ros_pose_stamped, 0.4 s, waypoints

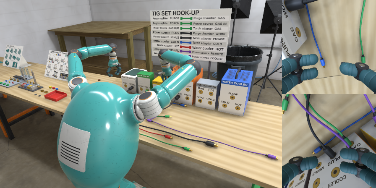R 578 -102 171, 14 -7 -99, 60 80 3, 32, tips 0 -25 129, 12 24 130, -12 24 130. L 569 387 176, 3 12 -99, -97 25 0, 31, tips 0 25 129, 12 -24 131, -12 -24 130. Base. Camera -609 -658 762, 74 50 -44, 53 -85 -7
right_pose: {position: {x: 0.5777, y: -0.1015, z: 0.1706}, orientation: {x: 0.316, y: 0.945, z: -0.013, w: 0.079}}
right_gripper: {position: 0.0315}
right_thumb: {thumb_x: 0.0000, thumb_y: -0.0248, thumb_z: 0.1295}
right_index: {index_x: 0.0115, index_y: 0.0239, index_z: 0.1304}
right_middle: {middle_x: -0.0115, middle_y: 0.0237, middle_z: 0.1304}
left_pose: {position: {x: 0.5692, y: 0.3870, z: 0.1764}, orientation: {x: -0.609, y: 0.790, z: 0.038, w: 0.051}}
left_gripper: {position: 0.0312}
left_thumb: {thumb_x: 0.0000, thumb_y: 0.0246, thumb_z: 0.1295}
left_index: {index_x: 0.0115, index_y: -0.0238, index_z: 0.1307}
left_middle: {middle_x: -0.0115, middle_y: -0.0237, middle_z: 0.1302}
base: {forward: 0.0000, left: 0.0000, turn_left: 0.000}

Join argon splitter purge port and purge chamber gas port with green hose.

right_pose: {position: {x: 0.5639, y: -0.1221, z: 0.1779}, orientation: {x: 0.511, y: 0.857, z: -0.028, w: 0.063}}
right_gripper: {position: 0.0318}
right_thumb: {thumb_x: 0.0000, thumb_y: -0.0251, thumb_z: 0.1297}
right_index: {index_x: 0.0115, index_y: 0.0239, index_z: 0.1301}
right_middle: {middle_x: -0.0115, middle_y: 0.0235, middle_z: 0.1305}
left_pose: {position: {x: 0.5558, y: 0.4661, z: 0.1861}, orientation: {x: -0.731, y: 0.680, z: 0.043, w: 0.042}}
left_gripper: {position: 0.0317}
left_thumb: {thumb_x: 0.0000, thumb_y: 0.0245, thumb_z: 0.1295}
left_index: {index_x: 0.0115, index_y: -0.0237, index_z: 0.1308}
left_middle: {middle_x: -0.0115, middle_y: -0.0243, middle_z: 0.1302}
